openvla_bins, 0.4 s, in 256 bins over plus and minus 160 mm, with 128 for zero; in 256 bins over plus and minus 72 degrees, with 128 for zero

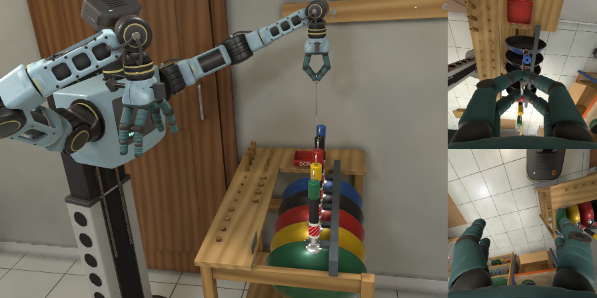R -158 -24 962, 8 91 40, 46 -39 80, 112, tips 19 -66 131, 19 66 131, -19 66 131, -19 -66 131. L 320 -253 1553, 7 91 40, 98 0 -17, 0, tips 18 5 129, 19 -7 129, -19 -8 130, -19 7 130. Base. Camera 847, -8 -91 -40

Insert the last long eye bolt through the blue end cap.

128 128 128 128 128 128 255 128 128 128 128 128 128 128 128 128 128 128 128 130 128 127 128 130 129 0 128 128 128 128 128 128 128 128 128 128 128 128 128 128 128
